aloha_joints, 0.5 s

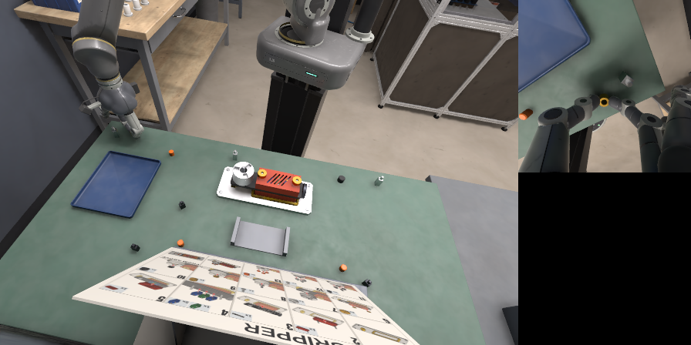R joints 46 49 4 101 -15 35 58, 457 -377 25, -1 0 -100, -27 -96 0, 13, tips 0 -20 175, 30 115 165, 0 16 176, -30 114 165. Torso joints 863. Base. Camera 817 231 641, -56 -22 -80, -47 88 9
[0.808, 0.856, 0.064, 1.763, -0.260, 0.614, 1.013, 0.09, 0.000, -0.020, 0.175, 0.030, 0.115, 0.165, 0.000, 0.016, 0.176, -0.030, 0.114, 0.165, 0.863, 0.000, 0.000, 0.000]

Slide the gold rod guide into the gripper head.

[0.737, 0.744, 0.057, 1.895, -0.237, 0.589, 1.072, 0.00, 0.000, -0.010, 0.171, 0.030, 0.100, 0.174, 0.000, 0.001, 0.170, -0.030, 0.099, 0.175, 0.863, 0.000, 0.000, 0.000]
